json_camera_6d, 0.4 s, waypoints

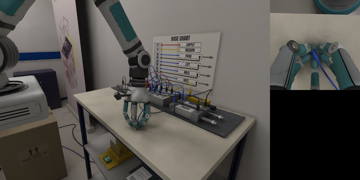R 7 134 584, -4 99 10, 24 -9 97, 23, tips 0 -20 147, 18 -6 147, 11 16 147, -11 15 147, -18 -6 147. Base. Camera 324, -1 -95 -30
{"arm": {"position": [0.007, 0.134, 0.584], "rotation": [-0.971, -0.064, 0.232, 0.237, -0.092, 0.967], "gripper": 0.023, "thumb": [0.000, -0.020, 0.147], "index": [0.018, -0.006, 0.147], "middle": [0.011, 0.016, 0.147], "ring": [-0.011, 0.015, 0.147], "little": [-0.018, -0.006, 0.147]}, "base": [0.000, 0.000, 0.000]}

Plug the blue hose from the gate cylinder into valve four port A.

{"arm": {"position": [0.007, 0.137, 0.583], "rotation": [-0.973, -0.061, 0.224, 0.229, -0.096, 0.969], "gripper": 0.016, "thumb": [0.000, -0.021, 0.147], "index": [0.009, -0.003, 0.147], "middle": [0.007, 0.010, 0.147], "ring": [-0.010, 0.013, 0.146], "little": [-0.009, -0.003, 0.147]}, "base": [0.000, 0.000, 0.000]}
